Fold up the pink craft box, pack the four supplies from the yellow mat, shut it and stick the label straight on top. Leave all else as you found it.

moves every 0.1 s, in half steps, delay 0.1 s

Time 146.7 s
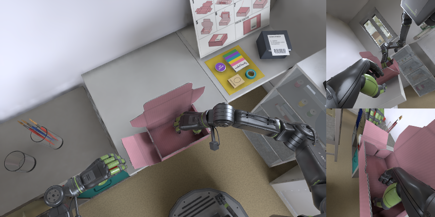C567 R521719317499600501401499515049t514515624i521579625m504579625r487580621l473582609e618690303 L457706277563568538442574464024t515471624i521434625m504431625r488434621l473433609e445687188

L493528493t500499500i501500500m500501500
L501504499t501491498i500503500m500502500
Lt500500499i500500501m500502500
Ri499496500 Lt500495499i500502500
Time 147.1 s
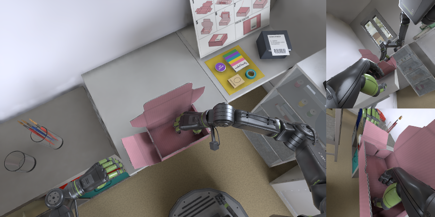C567 R521719317499600501401499515049t514515624i521579625m504579625r487580621l473582609e618690303 L455712275564567538444575465017t515467624i521436625m504433625r488435621l473433609e446689189

Rt502499501 Lt499505501i500499500
Rt503499501
Rm500500501 Lt500504501
Rt503498500i499495500 L504496501
hold
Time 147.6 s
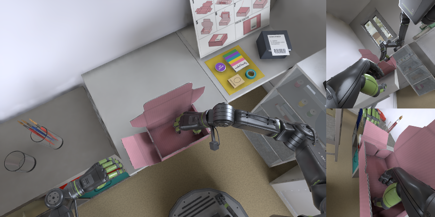C567 R521719317500600501401500515049t514515625i521579625m504579625r487580621l473582609e618689303 L455712275564567538443574465020t515471624i521436625m504435625r488435621l473433609e446689189

Rt503498500
hold
L503500503501500501500
R511524497 L510504521507496504500
R511526497i500496500m501501501 L521508542514492508500
